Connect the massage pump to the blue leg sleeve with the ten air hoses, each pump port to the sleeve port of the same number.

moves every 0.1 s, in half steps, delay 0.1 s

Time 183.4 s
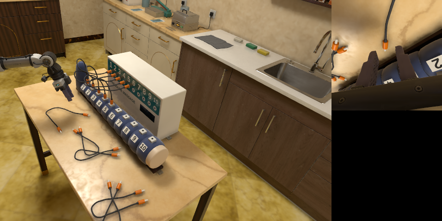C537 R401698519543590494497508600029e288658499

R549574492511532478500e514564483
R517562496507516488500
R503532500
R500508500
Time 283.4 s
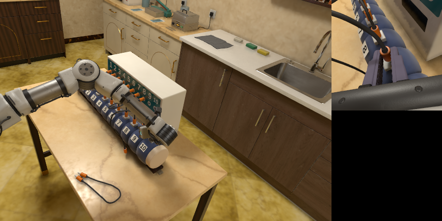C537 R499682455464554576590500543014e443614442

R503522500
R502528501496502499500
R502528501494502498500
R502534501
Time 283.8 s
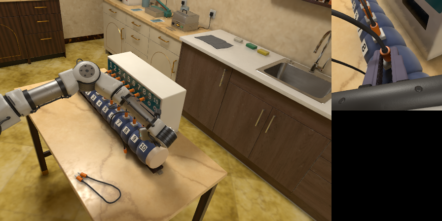C537 R499683455464554576590500543014e444615442

R502542501
R502546501491502498500
R502544501
R502538501
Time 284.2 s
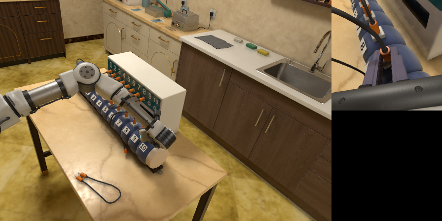C537 R499685455464554576590499543014e444617442

R503528500493502499500
R503518500494502500500
R503510500
R501502498497500500500
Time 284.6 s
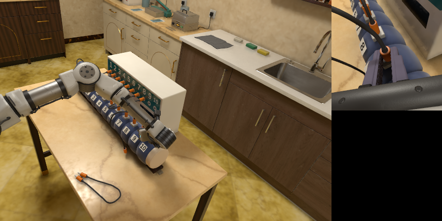C537 R499685455464554576591500542014e444617442

hold
hold
R501498498
R501494498498500499515
hold
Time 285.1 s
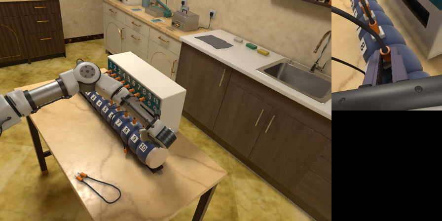C537 R499685455464555576590500543014e443616442

hold
R503494497
hold
hold
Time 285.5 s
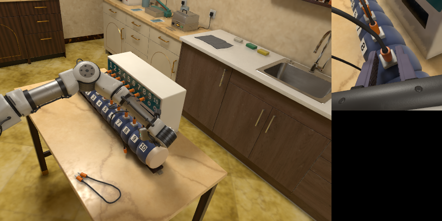C537 R499684454464555576590500543029e443616442

R501502498
R506500487e507494488
R506500468500504500500
R484506447497516500500
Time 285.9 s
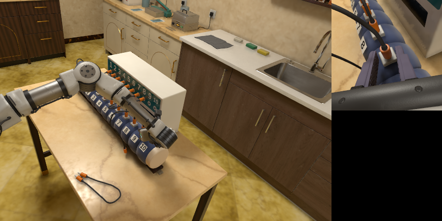C537 R500684452465555576591500542029e445615440

R453512434497528500500
R418520439498540499500e460464532
R399534452498548499500e452464538
R399558477500552500500e454484542
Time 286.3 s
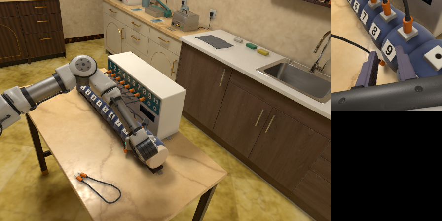C537 R488687440483556581598500520029e440611444

R412576502502550501500e463504537
R439580522502538501500e476516529
R467568530502526501500
R485542521500514503500
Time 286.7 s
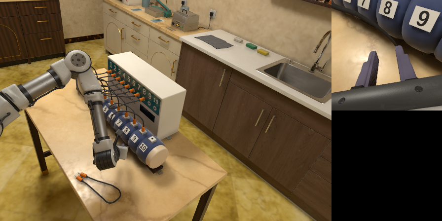C537 R473701441510555583599500489029e433610451

hold
R500502500500500500500
hold
hold
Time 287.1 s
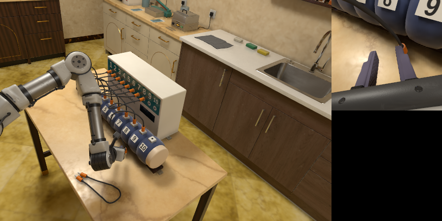C537 R471705443513554583599500485029e432612453

hold
hold
R512510502496508492500
R523522504494516485500
R526530506494520482500
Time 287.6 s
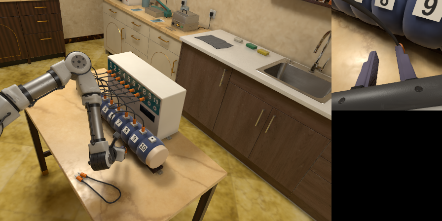C537 R474707443520555581598495480029e431613454

R525530508494520482500e481524523
R522528511494516485500e474534531
R517524517498510490500e479528524
R513520522e488518514
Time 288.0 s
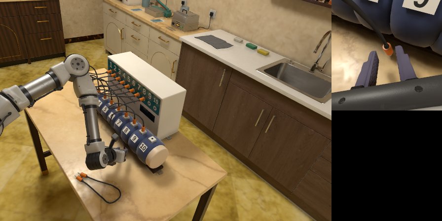C537 R478713446534555576594484470029e427618459

R510516519
R505508512
hold
hold
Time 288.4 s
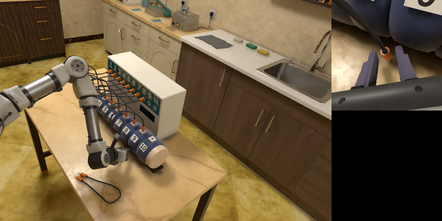C537 R480715449535554576594484469029e426620460

R501500498500500500471
hold
hold
hold
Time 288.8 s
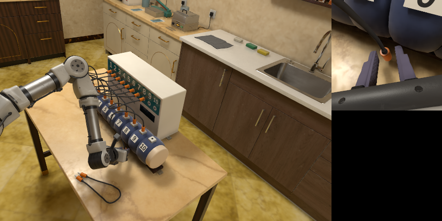C537 R480715449535554576594484469021e426620459

hold
hold
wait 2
R497480495495498496500
R493458489492492488500
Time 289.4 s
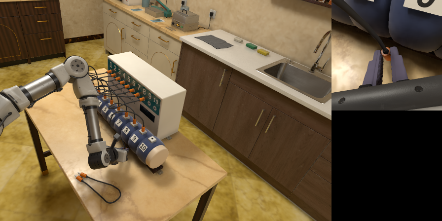C537 R480714448535555576594482470014e425619460

R492438485482482472500
R493428484472474458500e445470525
R496430486464466449500
R498438487460460445500
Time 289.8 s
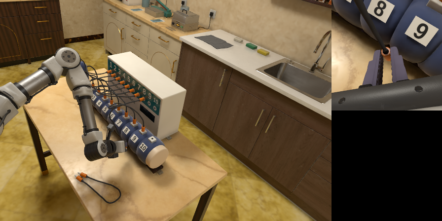C537 R478699445537559572589454492014e415614465

R498446490458458444500
R501450490458456444500e440524531
R499454489457454445500e447532526
R498454487456454447500e449540523
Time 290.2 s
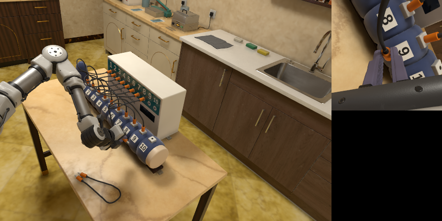C537 R478690443540565565565430530014e405617470

R499454489454452449500e449548523
R499454492453452450500e455552517
R502454494455450451500e462554515
R504452498455448454500
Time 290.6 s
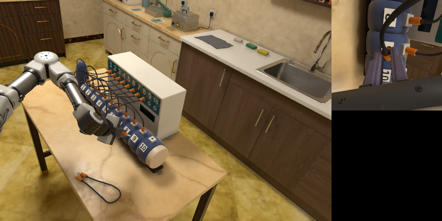C537 R478680441543570557520431570013e394626475

R506452502454448456500
R509450511452446457500e476530506
R516450524453446460500e476506506
R525450542454448464500e479516503
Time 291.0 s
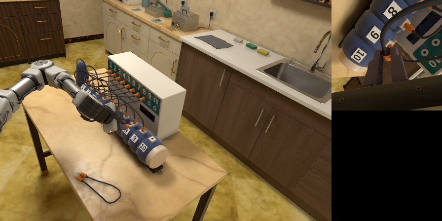C537 R479669442545575548471461587013e388636476

R536458569460454469500e480528502
R542468593468462476500e480528502
R539492603477474483500e475530502
R527516601485482487500e477536499
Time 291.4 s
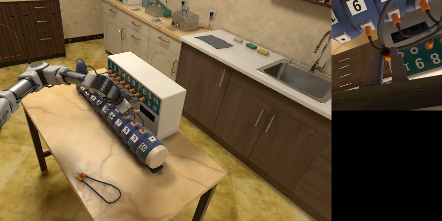C537 R487661458547578541440494580013e384640477

R515536594e473542498
R504546582498498499500e475550495
R501546564e478542495
R498538548e483526496
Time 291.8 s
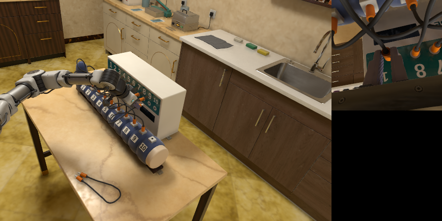C537 R490668476547579540435500576013e379649476

R501522527e488514498
Re494502500
hold
hold
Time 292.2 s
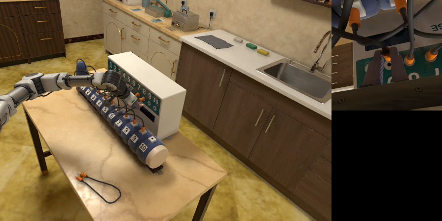C537 R490672481548578540436500576013e377652476

hold
R516500509499500502500
R533498517
R533500517499500502500
